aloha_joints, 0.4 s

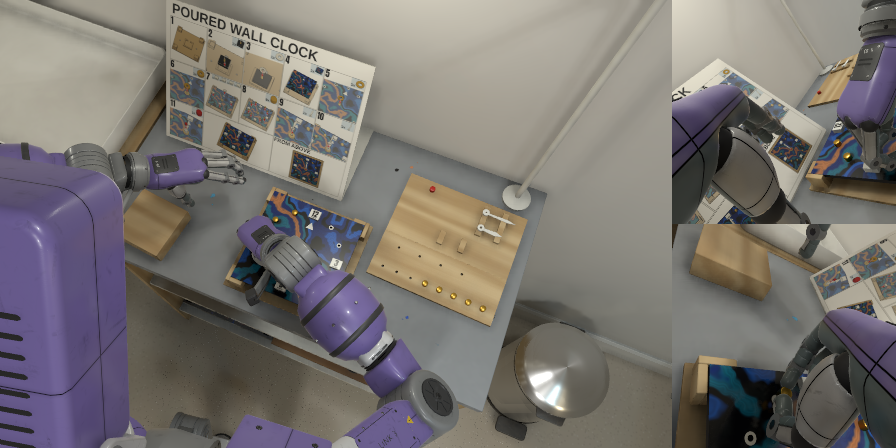R joints 61 33 -59 112 42 -60 9, 449 4 38, 4 6 -100, 59 80 7, 1, tips 18 34 106, 18 56 109, 6 43 68, -10 42 60. L joints 107 60 -104 111 86 -14 -8, 512 100 139, 21 -31 -93, -53 76 -37, 96, tips 15 9 124, 21 -102 125, 4 -102 125, -12 -103 122. Torso joints 440. Base. Camera 152 -238 1033, 37 11 -92, 28 -96 0
[1.873, 1.047, -1.809, 1.936, 1.503, -0.238, -0.145, 1.00, 0.015, 0.009, 0.124, 0.021, -0.102, 0.125, 0.004, -0.102, 0.125, -0.012, -0.103, 0.122, 1.065, 0.581, -1.021, 1.951, 0.737, -1.043, 0.162, 0.01, 0.018, 0.034, 0.106, 0.018, 0.056, 0.109, 0.006, 0.043, 0.068, -0.010, 0.042, 0.060, 0.440, 0.000, 0.000, 0.000]

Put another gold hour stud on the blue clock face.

[1.873, 1.047, -1.809, 1.936, 1.503, -0.238, -0.146, 1.00, 0.015, 0.008, 0.124, 0.021, -0.102, 0.126, 0.004, -0.102, 0.125, -0.012, -0.103, 0.122, 1.050, 0.576, -1.028, 1.931, 0.724, -1.020, 0.153, 0.00, 0.018, 0.036, 0.105, 0.018, 0.053, 0.107, 0.006, 0.043, 0.069, -0.010, 0.042, 0.060, 0.440, 0.000, 0.000, 0.000]
